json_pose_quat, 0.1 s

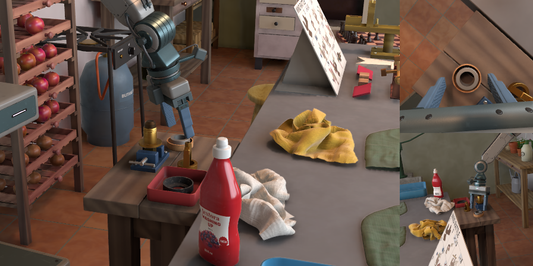R 632 91 50, 17 21 -96, 80 -60 1, 73. Camera 1193 -1163 565, -35 86 -36, 92 38 2
{"arm": {"position": [0.632, 0.091, 0.050], "rotation": [0.057, -0.886, -0.443, -0.122], "gripper": 0.073}}

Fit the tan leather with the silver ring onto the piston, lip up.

{"arm": {"position": [0.633, 0.092, 0.045], "rotation": [0.059, -0.881, -0.452, -0.128]}}
